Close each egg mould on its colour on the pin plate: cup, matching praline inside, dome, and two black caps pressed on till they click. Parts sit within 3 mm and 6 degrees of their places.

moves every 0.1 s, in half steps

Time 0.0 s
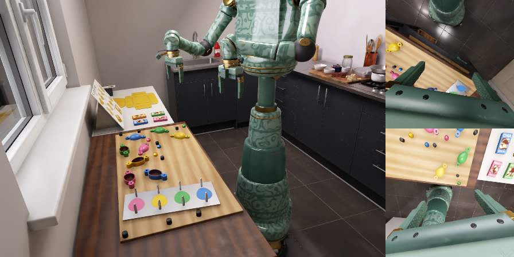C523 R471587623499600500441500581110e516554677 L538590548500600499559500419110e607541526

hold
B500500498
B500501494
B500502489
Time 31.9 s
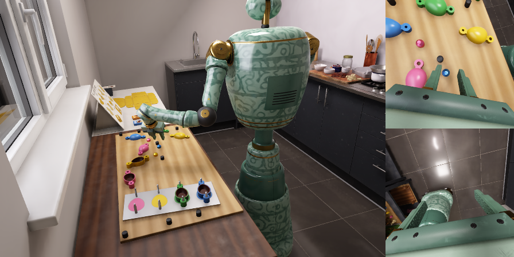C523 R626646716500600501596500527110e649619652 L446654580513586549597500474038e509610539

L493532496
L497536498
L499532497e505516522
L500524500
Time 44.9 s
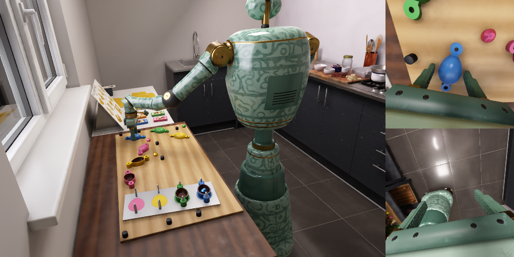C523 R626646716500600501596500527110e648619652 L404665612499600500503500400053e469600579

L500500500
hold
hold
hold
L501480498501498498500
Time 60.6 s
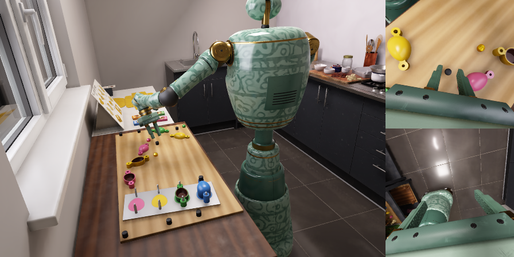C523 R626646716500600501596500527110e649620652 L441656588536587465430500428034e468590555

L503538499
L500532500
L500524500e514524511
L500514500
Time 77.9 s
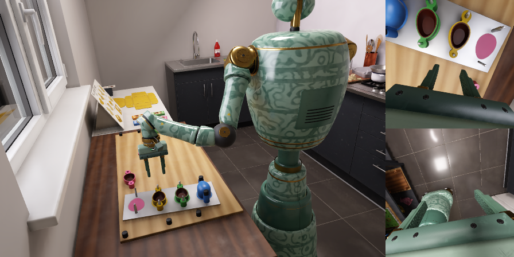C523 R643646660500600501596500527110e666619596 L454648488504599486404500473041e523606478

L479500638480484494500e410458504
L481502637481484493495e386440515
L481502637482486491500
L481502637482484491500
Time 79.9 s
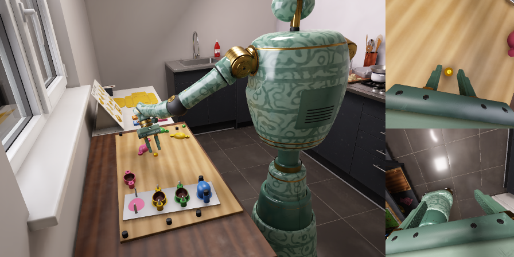C523 R643646660500600501596500527110e666620596 L443660556526586457414501448037e479593532

L500524500
L500514500
L502506501
hold
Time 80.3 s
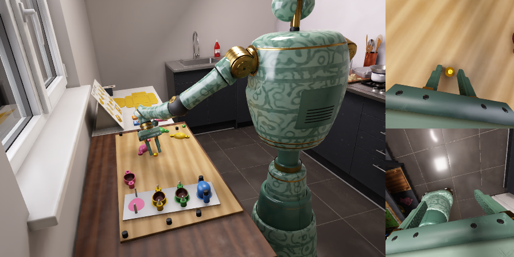C523 R643646660500600501596500527110e666620596 L443663556526587457414500448037e480594534

hold
hold
L498500499500500500482
hold
hold
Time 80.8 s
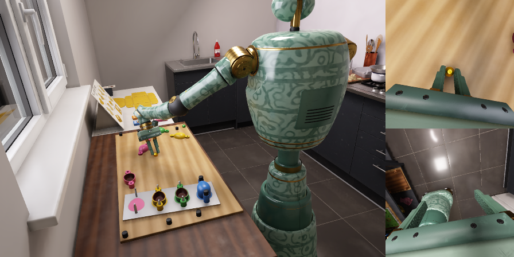C523 R643646660500600501596500527110e666620596 L443663556526587457414500448021e480594534

hold
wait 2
L501480498
L504458493
L505432477500492500500
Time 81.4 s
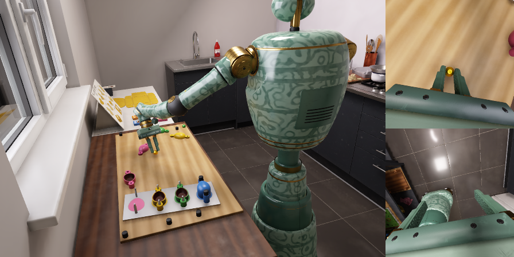C523 R643646660500600501596500527110e666620596 L443660556526587457414500449020e479592530

L506416454500484500500
L512438429500474500500
L518472412499466497500e490444408
L517488402499462497500e512476410
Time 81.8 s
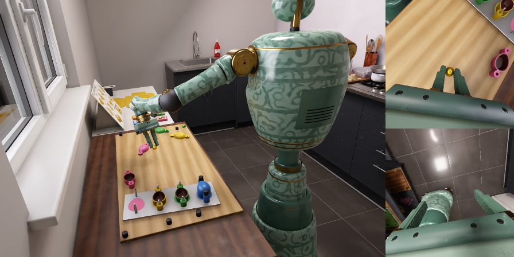C523 R643646660500600501596500527110e666620596 L446647542533587463425500434020e474580510

L518494390498458499500e530492405
L520498380498454499500e542500404
L521498371500452500500e550502406
L521498366500452500500e556502412
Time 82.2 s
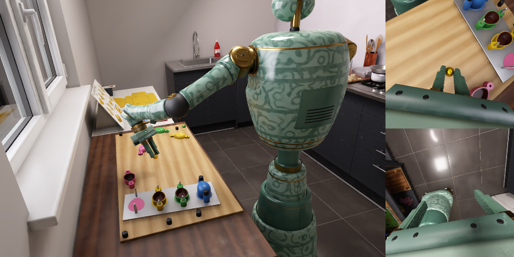C523 R643646660500600501596500527110e665620596 L450646517543587476451501413020e484579489

L521498366497452501500e558500423
L523498367497450501500e556500434
L524498366498450499500e552498445
L523504367498452499500e545500460
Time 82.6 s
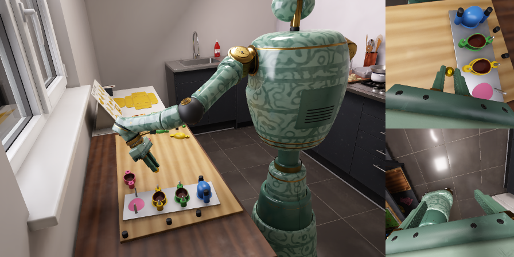C523 R643646660500600501596500527110e665620596 L455646488549587494486501401020e496579475

L523512375498454499500e532506475
L520518390497460501500
L514518426497474501500
L509514460498486499500
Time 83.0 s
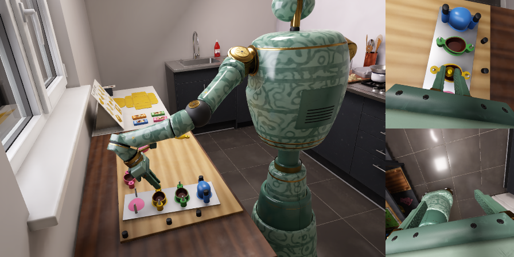C523 R643646660500600501596500527110e665620596 L459649465549587508515501401020e501580471

L504508483
hold
L500500500499500502500
hold
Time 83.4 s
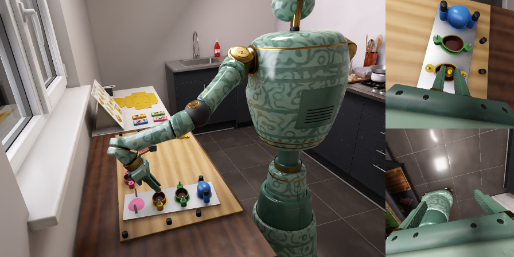C523 R643646660500600501596500527110e665620596 L459650463549587509518500402020e500581472

hold
L499514502
L498528503
L496532502
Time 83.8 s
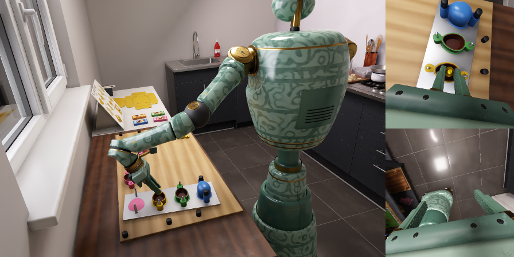C523 R643646660500600501596500527110e665620596 L459652463549587509518500402020e499582474

L497534501
L500530500
L500522500
L501512498
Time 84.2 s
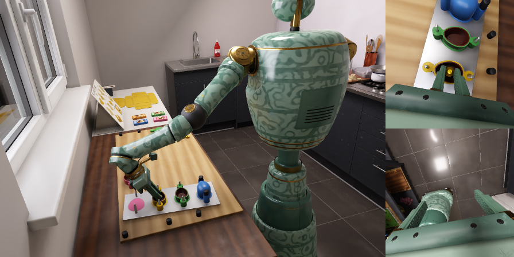C523 R643646660500600501596500527110e665620596 L459660464549587509518500402020e496585478

L501506498
hold
hold
L500500500
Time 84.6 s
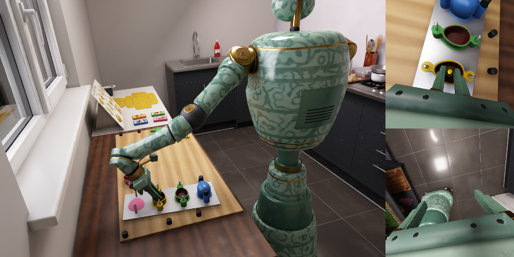C523 R643646660500600501596500527110e665620596 L459661464549587509518500402020e496586479

hold
L500500500500500500505
hold
L500496500
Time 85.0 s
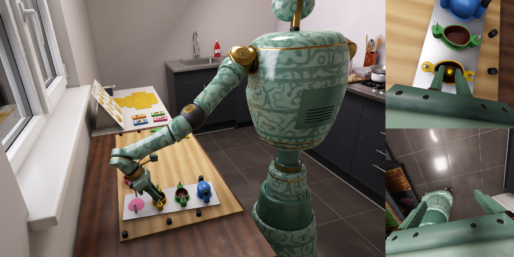C523 R643646660500600501596500527110e665620596 L459661464549587509518500402025e496586479

L500478500
L502460504500500500503
L503446521501502503500
L504442545500504504507
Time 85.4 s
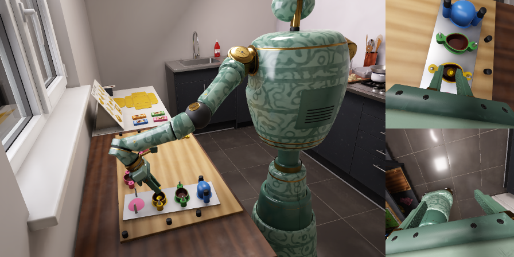C523 R643646660500600501596500527110e665620596 L459651467548588508516500401035e501582473

L510462585500508507500e535490468
L514488620501510510507e534522488
L514498635500512512500e521532504
L515500637499512513507e504524512
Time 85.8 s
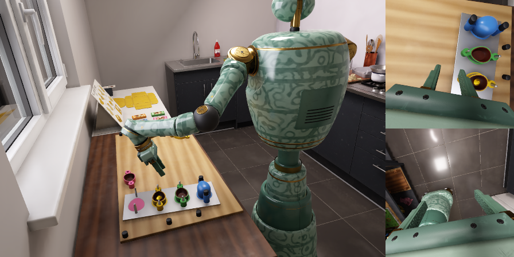C523 R643646660500600501596500527110e665620596 L461648489542591503509499400042e507584469

L514500642501512513500e488518519
L513502639503512514508e476518527
L512502641503514514500e467518536
L512500641503514514507e458516547
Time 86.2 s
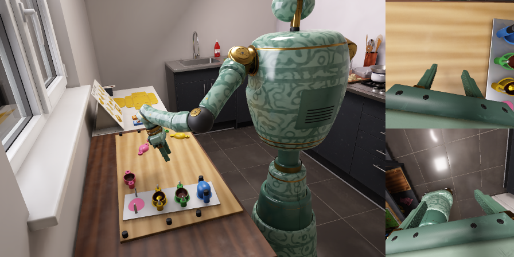C523 R643646660500600501596500527110e665620596 L465648523530595499498499400064e503588474

L512500641503512514500e450514556
L512500641503512514504e446514565
L512500641503512514500e444510576
L512498641503514514500e445508586
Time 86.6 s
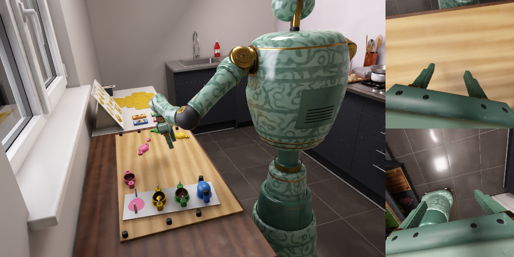C523 R643646660500600501596500527110e665620596 L467648554520598497488499401068e491590488

L514498642505514515500e448506597
L512500641505512515500e458510604
L512500641505512515500e473520613
L511502640506512516500e495534620
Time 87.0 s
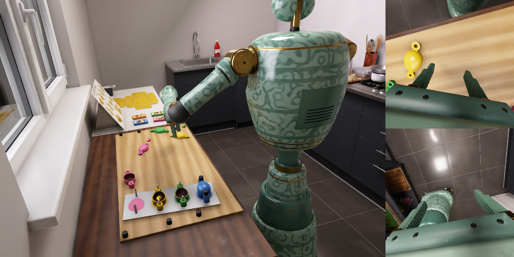C523 R643646660500600501596500527110e665620596 L470649584509600497479499402068e481593512

L510512634506512516500e516544619
L512524623506512513500e531544615
L508522588505510510500e528532582
L504516550
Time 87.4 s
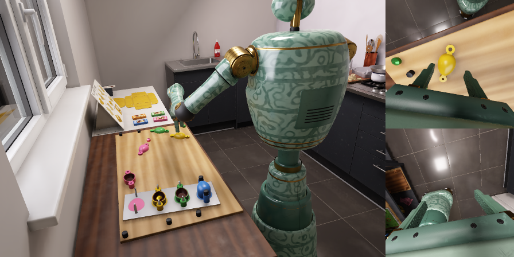C523 R643646660500600501596500527110e665620596 L472653607501600499471499404068e486601535

L500508522502502504500
hold
hold
hold
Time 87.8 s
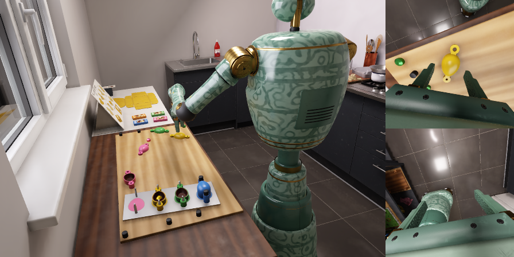C523 R643646660500600501596500527110e665620596 L472654608500600500471500404068e487602537

L498514496
L496528495502498501500
L498536496
L499538497
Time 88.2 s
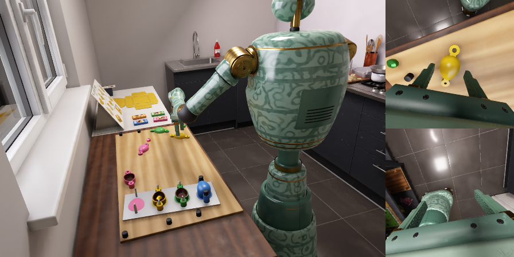C523 R643646660500600501596500527110e665620596 L472660608500600500472500404068e489604537

L499534497
L501526498
L500516500
L500506500
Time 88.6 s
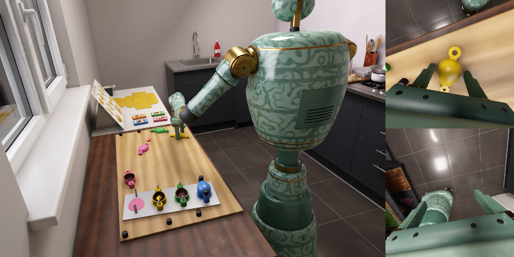C523 R643646660500600501596500527110e665620596 L472665607500600500472500404068e491606537

L500500500
L500500500500500500480
hold
hold
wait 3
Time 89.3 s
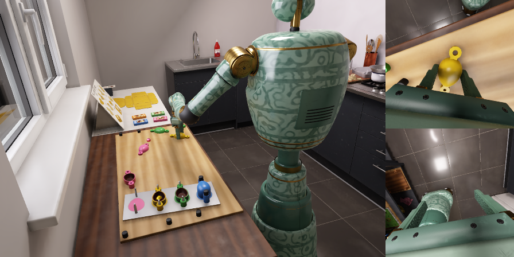C523 R643646660500600501596500527110e665620596 L472666608500600500472500404051e491606537

L501480498
L503456495
L500430478498504499500
L495416452498510499500
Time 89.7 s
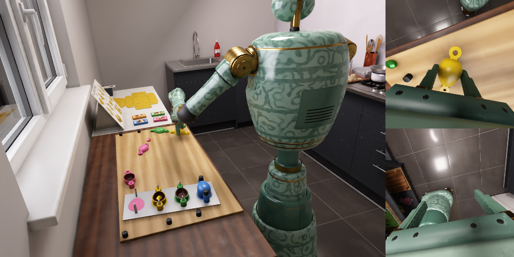C523 R643646660500600501596500527110e665620596 L472657606499600500470500404051e487603534

L489438413499518497500e464458411
L487472378499526497500e478460382
L487490364498530499500e493458370
L488496362498530499500e515466372
